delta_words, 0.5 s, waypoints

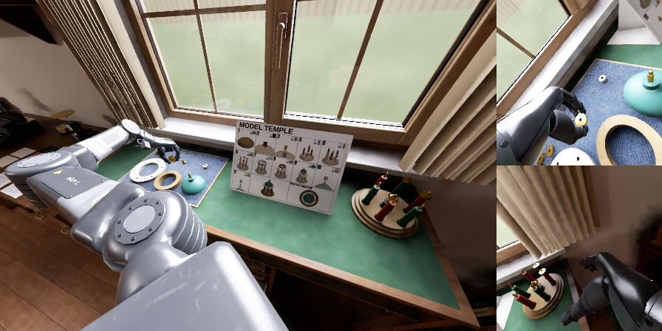R 606 383 115, -47 60 65, 83 4 56, 96, tips 15 -12 123, 21 106 124, 4 106 125, -13 107 122, -28 104 102. L -383 499 595, 0 100 0, -69 0 -72, 20, tips 14 -28 125, 24 -62 126, 6 -64 125, -10 -42 56, -22 -42 51. Base. Head 54 41. Camera 583, -3 68 73, 100 5 0

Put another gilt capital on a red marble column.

R right 0 tipaway 0 L right 112 up 56 near 40 cw 10 close 15t502485496i499508498m500506498r500499500l500500500 B500499500 E499500
